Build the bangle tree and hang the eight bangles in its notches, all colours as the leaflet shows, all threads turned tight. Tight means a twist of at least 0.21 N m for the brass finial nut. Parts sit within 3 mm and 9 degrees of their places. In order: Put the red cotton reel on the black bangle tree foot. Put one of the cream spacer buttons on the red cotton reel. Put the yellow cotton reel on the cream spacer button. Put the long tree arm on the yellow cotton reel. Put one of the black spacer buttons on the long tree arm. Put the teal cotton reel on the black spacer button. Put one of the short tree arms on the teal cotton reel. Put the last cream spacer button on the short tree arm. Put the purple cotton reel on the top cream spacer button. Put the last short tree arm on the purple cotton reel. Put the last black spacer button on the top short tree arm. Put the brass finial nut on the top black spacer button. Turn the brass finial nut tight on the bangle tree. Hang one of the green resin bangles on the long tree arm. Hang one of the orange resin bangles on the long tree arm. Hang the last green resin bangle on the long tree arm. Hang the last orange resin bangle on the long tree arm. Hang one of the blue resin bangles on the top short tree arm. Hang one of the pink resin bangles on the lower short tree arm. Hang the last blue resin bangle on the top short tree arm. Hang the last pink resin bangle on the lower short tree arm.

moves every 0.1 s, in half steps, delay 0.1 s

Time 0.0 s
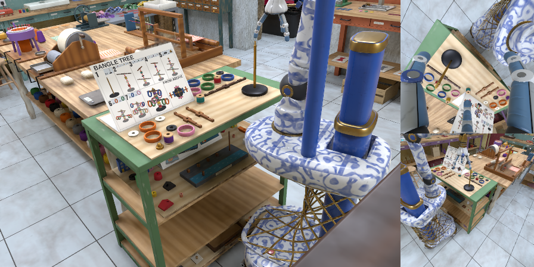C531 R573599610500600500443500418142t500418647i571541647m429541647e590545531

hold
R500494500
R500482500e500482500
R500468500e500464500
R500454500e500456500
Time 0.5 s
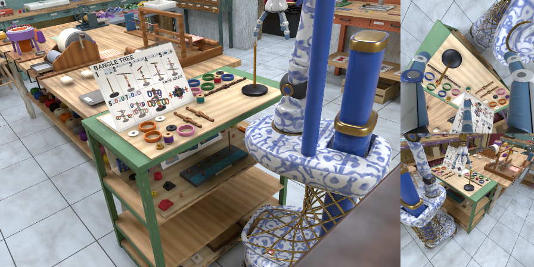C531 R573596610500600500443500418142t500418647i571541647m429541647e590544531

R500448500e499458502
R500452500e499458502
R500456500e500458500
R500458500e500458500
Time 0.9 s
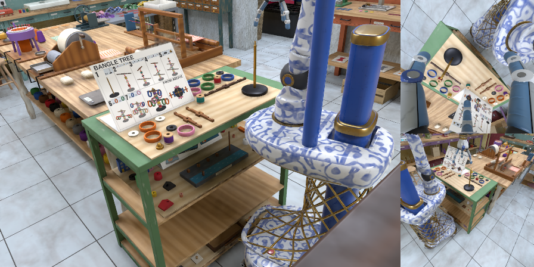C531 R573585610500600500443500418142t500418647i571541647m429541647e590535531

R500458500e500458500
R500464500e500458500
R500478500e501464498
hold
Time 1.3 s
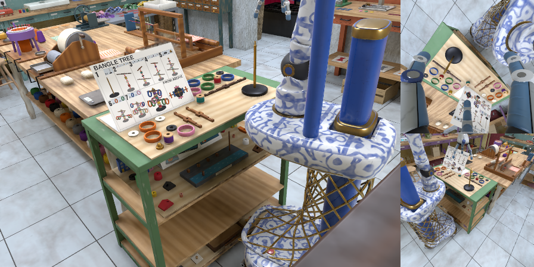C531 R573577610500600500443500418142t500418647i571541647m429541647e590525531

hold
hold
hold
hold
R484504518501508503500t500504500i496498500m504498500
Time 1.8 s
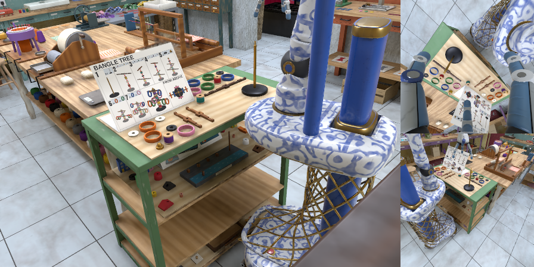C531 R573577610500600500443500418142t500418647i571541647m429541647e590523531

R467510536501516506500t500510500i492495500m508495500
R452526552502522508500t500512500i490494500m510494500
R445542559502526511500t500510500i491495500m509495500
R440550563501530513500t500507500i491495500m509495500
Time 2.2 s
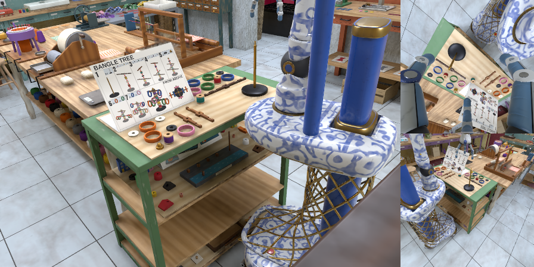C531 R567580616497600500435498424129t500428647i563536647m437536647e584522537

R440554563501530513500t500505500i491495500m509495500
R442556563501530513500t500505500i491495500m509495500
R442558563503530514500t500506500i491495500m509495500
R444560561501530513500t500507500i491495500m509495500
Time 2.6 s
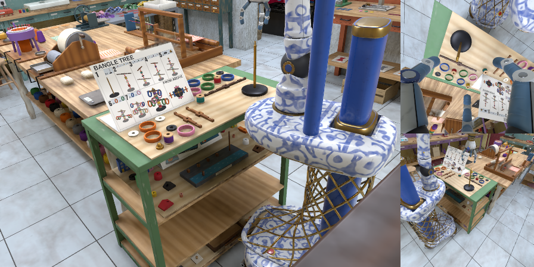C531 R554591630489599501420492440106t500436647i552530647m448530647e573523549

R443562558500530514500t500508500i490494500m510494500
R445564559500530514500t500508500i490494500m510494500
R446566558498530513500t500508500i490494500m510494500
R447568556497530515500t500508500i496497500m504497500
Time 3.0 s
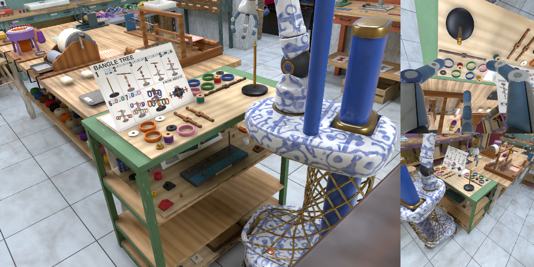C531 R541605643480598504410484459083t500446647i540523647m460523647e562528561

R447570556497530515500t500508500i495497500m505497500
R449572553497530515500t500511500
R452574552497530515500t500502499i495498499m505498499
R453576550496530517500t500505498i490495497m510495497
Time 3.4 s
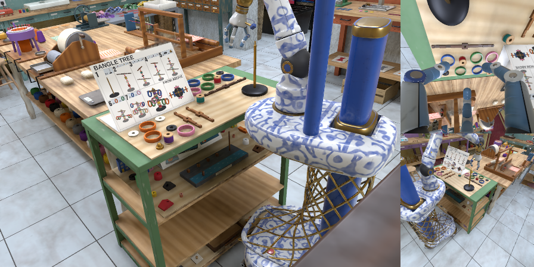C531 R530620655472596506405474480065t500456647i534519647m466519647e554535574

R457580548495530516500t500504500i499500500m501500500
R458584542495528516500t500505500i497498500m503498500e472550551
R463588538495528516500t500500501i504502501m496502501
R470590531493528515500t500501500
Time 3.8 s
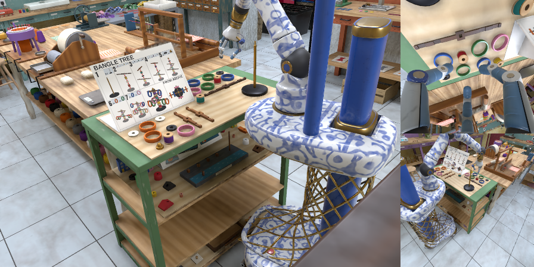C531 R520637666464593508407464502054t500462646i529517646m471517646e548546586

R480590523493526515500
R490574512495520511500
R495554504498512506500
R498528499
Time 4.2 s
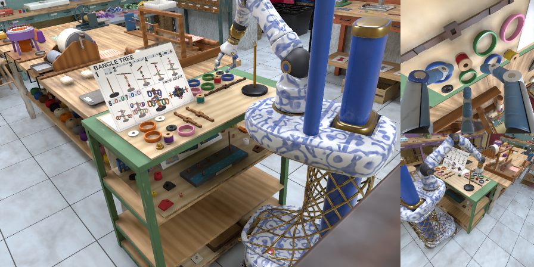C531 R515655671457590510413456521058t500463646i532518646m468518646e546556596

R500508500501502503500
hold
hold
hold
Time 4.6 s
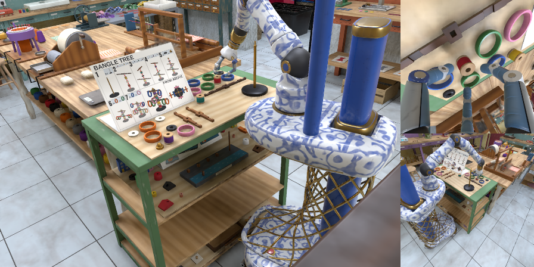C531 R515659671456589511414454523058t500463646i532518646m468518646e546558597

hold
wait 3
R500522500
R497544501
R499544502
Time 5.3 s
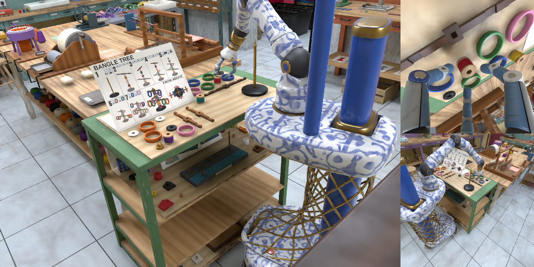C531 R515662671456589511414454523058t500463646i532518646m468518646e546558598

R498532499
R501516498501500498500
hold
hold
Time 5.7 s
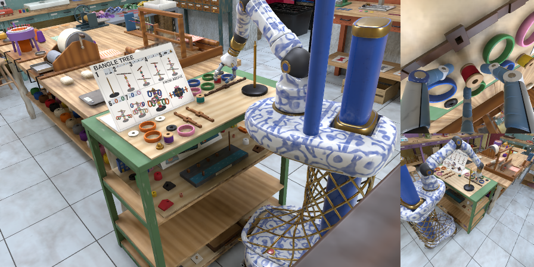C531 R514668671456589512414455523058t500463646i532518646m468518646e546562600

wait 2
Ri497498501m503498501
R500500500
Ri496498501m504498501
Ri496497500m505497500
Ri495497499m505497499
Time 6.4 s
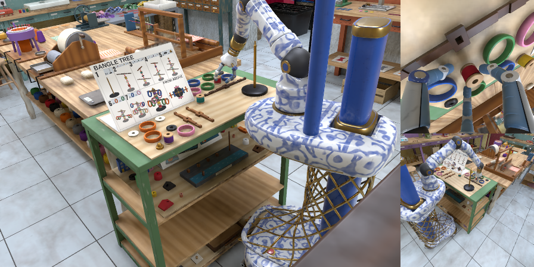C531 R514668671456589512414455523054t500463646i529517647m471517647e546562600

Ri495497499m505497499
Ri495497499m505497499
hold
Ri495499500m505498500
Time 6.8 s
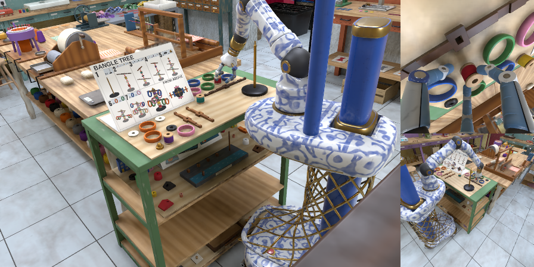C531 R514668671456589512414455523048t500463646i526514647m475514647e546562600

Rm506499499
Ri493500499m507500499
Ri492500498m508500498
R500496500i491499497m509500497
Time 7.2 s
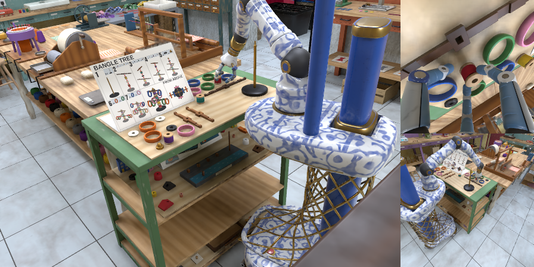C531 R514668671456589512414455523047t500463646i525514648m475514648e546562600

R500474500e495490490
R500448500e496476481
R502422497e502462471
R509406494e508452465
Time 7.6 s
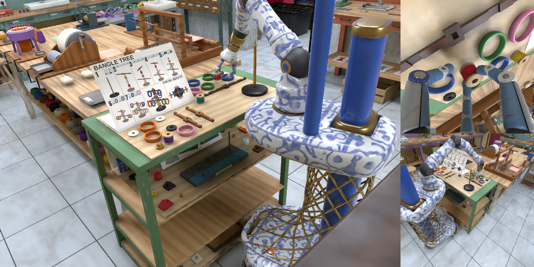C531 R515660671456589512414455523047t500463646i525514648m476514647e545559598

R521402483e517446459
R534406474e524442456
R544412469e528446454
R547414464500496500500e532448451
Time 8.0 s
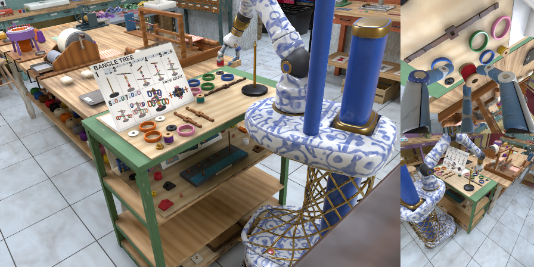C531 R520640667456589512414455523046t500463646i525514648m476514647e549548589

R551418462498490499500
R554420461498482499500
R557422461497476498500
R558424459498472496500
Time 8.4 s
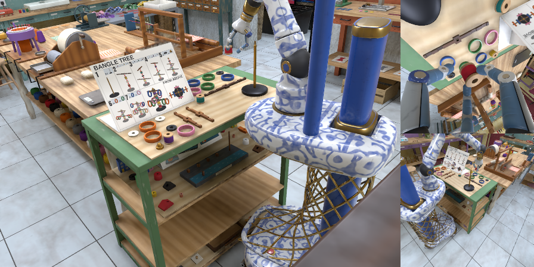C531 R531622658456589509412455515046t500463646i525514647m476514647e556537579

R559424457499470497500
R561426458498470499500
R563428458497470501500
R562430457497470501500
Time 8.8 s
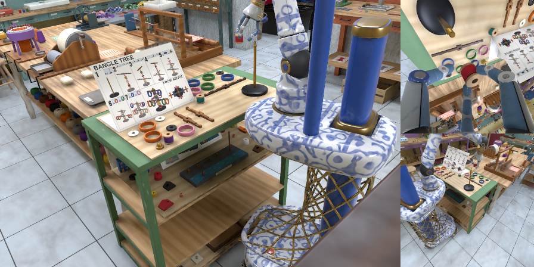C531 R544606649456590499410456497047t500463646i525514647m476514647e564531572

R563434455499472502500
R562442457499474502500
R548470467499480502500
R528500480497486501500
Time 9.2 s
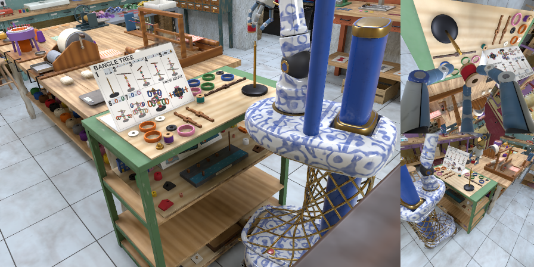C531 R557593639456589491413455480047t500463646i525514647m476514647e570528566

R511508490
R504504498
hold
hold
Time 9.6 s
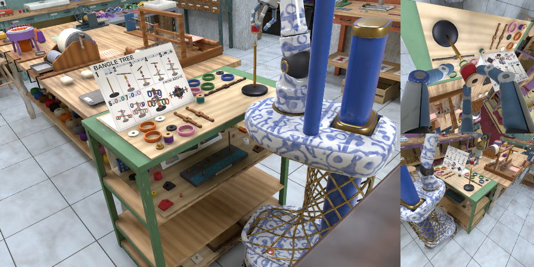C531 R560594637456589488414455477047t500463646i525514647m476514647e572528566

R499526502
R502550501
R502552501
R500542500
